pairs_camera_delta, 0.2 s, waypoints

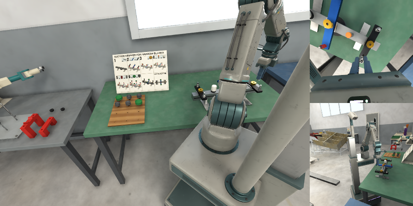R 606 -153 832, 9 77 63, 81 -43 41, 13. Base. Camera 1451, -9 -77 -63

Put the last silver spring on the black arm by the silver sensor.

position x=+12 y=+15 z=+9 rotation rx=+0.1 ry=+0.2 rz=-0.2 grip=-13 | base forward=+0 left=+0 turn_left=+0.0
